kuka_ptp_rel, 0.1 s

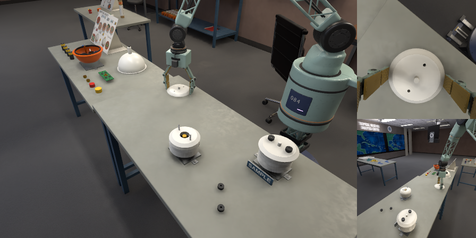R joints 43 48 109 0 23 107, 569 -509 12, 0 0 -100, -50 87 0, 142. Torso joints 157. Camera 1276 478 729, -46 -64 -61, -81 58 -1

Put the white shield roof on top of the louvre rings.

PTP_REL {A1 0.00, A2 -0.77, A3 -0.10, A4 0.03, A5 0.91, A6 -1.04}
GRIP(136.3)
